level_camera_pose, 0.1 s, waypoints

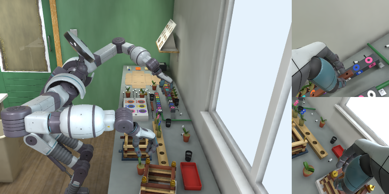R 17 756 983, 1 100 -1, 88 0 47, 30, tips 21 33 153, 34 83 154, 9 83 154. L 189 798 1819, 0 100 0, -100 0 -4, 10, tips 22 -42 153, 33 -73 154, 9 -72 155. Base. Camera 976, 1 42 91, 100 -3 0
R504689496501600499588500547030t500500500i500500500m500500500 L547699705500600500400500496010t500500500i500500500m500500500 B500500500

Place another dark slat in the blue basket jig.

R504689496501600500588499547031t499499500m500499500 L540697676500600500400500498000t501477492i498511496m499513494
